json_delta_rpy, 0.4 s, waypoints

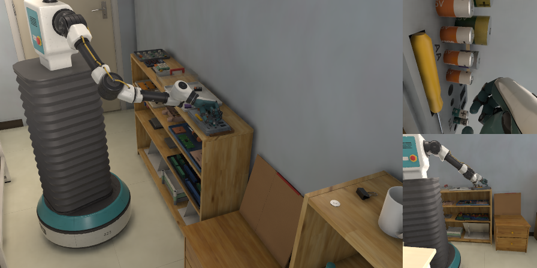R 396 -741 916, -11 -78 -62, 99 -16 4, 10, tips 17 29 106, 18 65 108, 6 44 73, -10 40 63, -22 40 57. Base. Camera -646 -1823 1723, 57 65 -50, 76 -65 3

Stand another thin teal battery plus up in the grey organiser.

{"arm": {"position": {"x": 13.4, "y": 52.1, "z": 24.8}, "rotation": {"roll": 6.9, "pitch": -0.8, "yaw": -12.3}, "thumb": {"thumb_x": -0.1, "thumb_y": 0.1, "thumb_z": 0.0}, "index": {"index_x": 0.0, "index_y": -0.3, "index_z": 0.0}, "middle": {"middle_x": 0.2, "middle_y": 0.1, "middle_z": 0.6}, "ring": {"ring_x": 0.0, "ring_y": -0.1, "ring_z": 2.7}, "little": {"little_x": 1.0, "little_y": -1.0, "little_z": 2.0}}}
